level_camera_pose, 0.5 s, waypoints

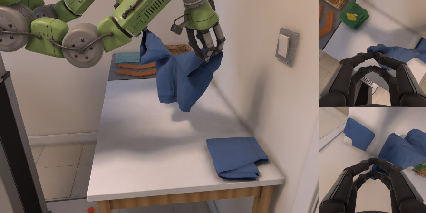R 138 214 754, 32 92 23, -58 0 81, 0, tips 19 -4 147, 18 5 147, -18 9 145, -18 -7 145. L -80 209 1049, 33 91 24, 60 0 -80, 0, tips 19 8 144, 18 -6 142, -18 -5 142, -18 5 142. Base. Camera 1336, -1 45 89, 100 1 0
R535553438532592523442500581000t500500500i500500500m500500500r500500500 L480552512533591524560500420000t500500500i500500500m500500500r500500500 B500500500

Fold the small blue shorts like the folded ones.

R537550442533591525441500581000t500530480i500458468m500461473r500537473 L482549515534591526560500420000t500477486i500531480m500530480r500470480
